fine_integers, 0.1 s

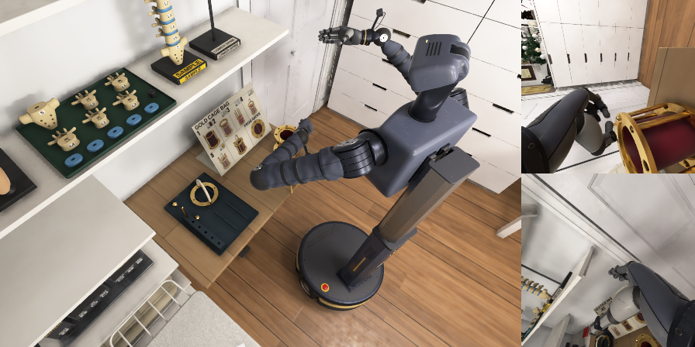R 601 -123 1372, 1 100 -4, 100 -1 -9, 96, tips 15 -12 123, 21 106 124, 4 106 125, -13 107 122, -28 104 102. L 523 46 976, 76 -2 -65, 0 100 -3, 1, tips 18 -34 106, 19 -56 108, 6 -44 68, -10 -41 60, -22 -41 54. Base. Camera -243 752 2058, 48 -30 -82, -53 -85 0
60077,-12324,137248,-12846,-11681,-11348,9600,1494,-1206,12305,2111,10565,12424,395,10633,12532,-1254,10669,12162,-2814,10437,10222,52253,4589,97646,-147,22816,-385,82,1793,-3406,10623,1904,-5600,10799,647,-4378,6760,-1023,-4127,6002,-2175,-4054,5422,0,0,0

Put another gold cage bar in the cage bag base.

60068,-12320,137254,-12845,-11681,-11349,9600,1492,-1200,12307,2112,10562,12425,393,10631,12533,-1256,10666,12164,-2815,10434,10224,52253,4589,97655,-146,22817,-384,975,1793,-2706,10823,1804,-6500,10799,647,-4378,6960,-1023,-4127,6202,-2175,-4054,5522,-18,9,2
